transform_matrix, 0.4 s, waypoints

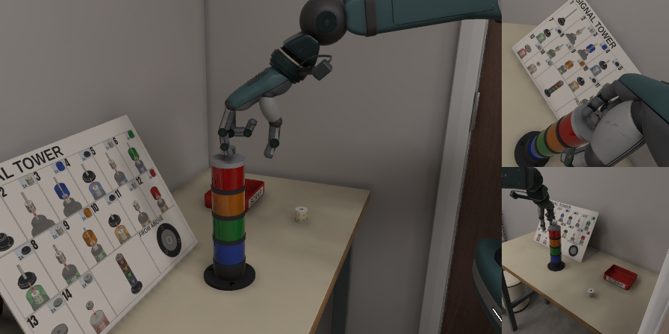R 574 57 252, 0 0 -100, 100 8 0, 32, tips 15 16 124, 17 82 125, 6 44 75. Camera 483 839 506, 11 -93 -34, -99 -11 0
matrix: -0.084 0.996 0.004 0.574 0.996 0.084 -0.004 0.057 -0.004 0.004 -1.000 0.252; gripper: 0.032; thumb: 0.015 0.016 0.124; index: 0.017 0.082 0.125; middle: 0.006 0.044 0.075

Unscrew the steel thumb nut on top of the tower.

matrix: -0.020 1.000 -0.002 0.570 1.000 0.020 -0.005 0.025 -0.005 -0.002 -1.000 0.253; gripper: 0.028; thumb: 0.015 0.015 0.124; index: 0.016 0.076 0.126
